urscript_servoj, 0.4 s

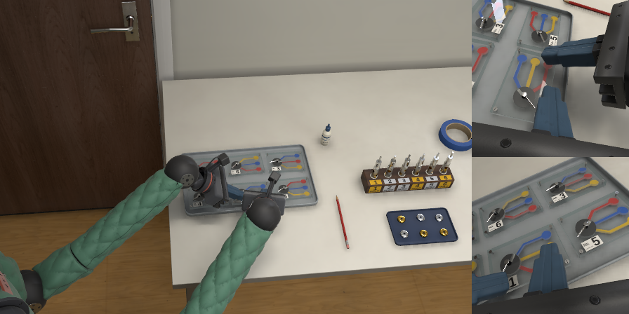R joints 17 0 -9 98 25 -69 153, 860 -60 41, 62 47 -63, 61 -79 0, 0. L joints 12 -6 -13 104 17 -70 155, 804 -24 46, 61 -48 -63, -61 -79 0, 0. Torso joints 739. Camera 69 -636 1405, 47 41 -78, 70 -71 4
servoj([0.2952, -0.0026, -0.1558, 1.7132, 0.4434, -1.1997, 2.6661]) # right
rq_move(255) # right
servoj([0.2093, -0.1131, -0.2202, 1.8077, 0.2991, -1.2158, 2.7094]) # left
rq_move(255) # left
set_torso([0.739])

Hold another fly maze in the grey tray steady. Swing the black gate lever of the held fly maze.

servoj([0.2947, -0.0048, -0.1573, 1.7145, 0.4409, -1.2003, 2.6672]) # right
servoj([0.2092, -0.1117, -0.2182, 1.8074, 0.3014, -1.2155, 2.7077]) # left
rq_move(254) # left
